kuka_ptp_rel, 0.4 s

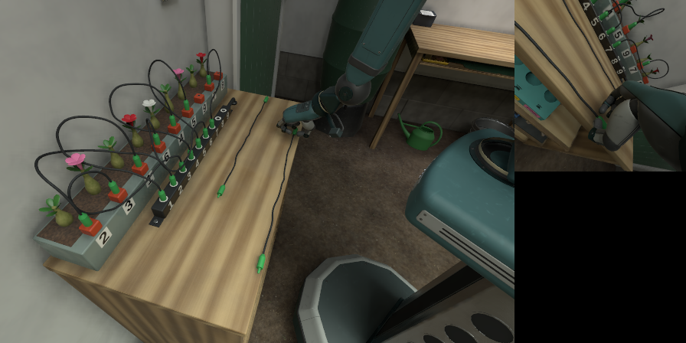R joints -10 34 136 -30 -28, 498 78 853, 16 -26 -95, 84 54 0, 5, tips 17 32 107, 18 62 108, 6 43 74. Torso joints 657. Base. Camera 112 580 1335, 50 -47 -72, -64 -77 6

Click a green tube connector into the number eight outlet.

PTP_REL {A1 -0.04, A2 0.71, A3 -0.21, A4 -0.46, A5 -0.10}
GRIP(4.3)
SET_thumb({thumb_x -0.1, thumb_y 2.6, thumb_z 0.2})
SET_index({index_x 0.4, index_y -3.3, index_z 0.1})
